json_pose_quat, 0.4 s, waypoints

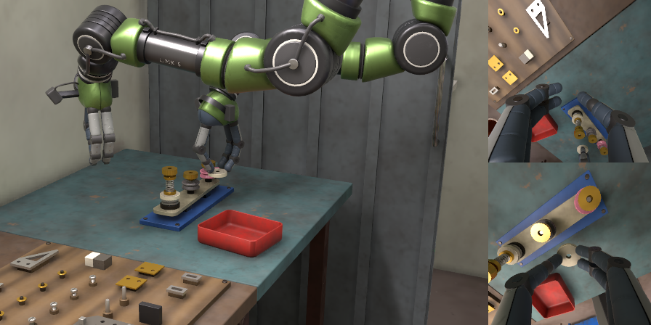R 513 -46 97, 0 0 -100, -47 -88 0, 20, tips 0 -19 145, 12 17 147, -12 19 147. L 640 202 170, 0 0 -100, 74 -67 0, 23, tips 0 20 145, 12 -19 146, -12 -19 146. Base. Camera -99 1277 560, 37 -88 -30, -92 -39 2
{"right": {"position": [0.513, -0.046, 0.097], "rotation": [0.000, 0.970, -0.243, 0.002], "gripper": 0.020, "thumb": [0.000, -0.019, 0.145], "index": [0.012, 0.017, 0.147], "middle": [-0.012, 0.019, 0.147]}, "left": {"position": [0.640, 0.202, 0.170], "rotation": [0.001, -0.914, -0.405, 0.001], "gripper": 0.023, "thumb": [0.000, 0.020, 0.145], "index": [0.012, -0.019, 0.146], "middle": [-0.012, -0.019, 0.146]}, "base": [0.000, 0.000, 0.000]}

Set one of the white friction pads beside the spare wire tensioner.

{"right": {"position": [0.486, -0.034, 0.033], "rotation": [0.000, 0.976, -0.218, -0.001], "gripper": 0.005, "thumb": [0.000, 0.012, 0.128], "index": [0.012, -0.008, 0.135], "middle": [-0.012, -0.008, 0.135]}, "left": {"rotation": [0.001, -0.914, -0.405, 0.002], "thumb": [0.000, 0.021, 0.146], "index": [0.012, -0.019, 0.147], "middle": [-0.012, -0.019, 0.147]}, "base": [-0.001, 0.000, 0.000]}
